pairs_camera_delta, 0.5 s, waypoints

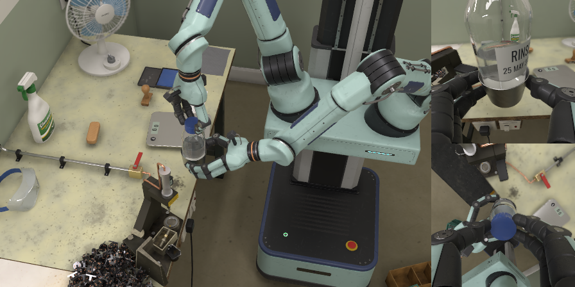R -68 -62 1658, 0 68 74, -59 -59 55, 35, tips 0 -31 176, 15 25 177, -15 28 177. L -59 42 1771, -92 10 38, 20 -72 66, 68, tips 0 48 177, 15 -44 178, -15 -40 178. Camera 1476, -1 -68 -73

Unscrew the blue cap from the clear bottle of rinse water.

R: position x=+0 y=-1 z=-1 rotation rx=-0.2 ry=+0.4 rz=+0.1 grip=-15 thumb thumb_x=+0 thumb_y=+31 thumb_z=-12 index index_x=+0 index_y=-26 index_z=-11 middle middle_x=+0 middle_y=-28 middle_z=-11 | L: position x=+0 y=+0 z=+0 rotation rx=+0.1 ry=-0.2 rz=+0.6 grip=-17 thumb thumb_x=+0 thumb_y=-39 thumb_z=-11 index index_x=+0 index_y=+32 index_z=-7 middle middle_x=+0 middle_y=+31 middle_z=-8
